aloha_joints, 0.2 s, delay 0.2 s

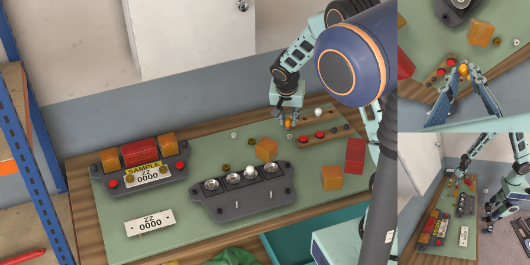R joints -6 33 1 108 -31 26 65, 582 -3 152, 30 -19 -94, 53 85 0, 23. Torso joints 428. Base. Camera -565 561 1187, 74 -18 -64, -30 -95 -8
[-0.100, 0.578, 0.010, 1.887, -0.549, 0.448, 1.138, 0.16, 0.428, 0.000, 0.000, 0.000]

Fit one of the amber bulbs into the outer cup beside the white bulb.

[-0.411, 0.532, -0.125, 2.027, -0.575, 0.452, 1.518, 0.10, 0.428, 0.000, 0.000, 0.000]
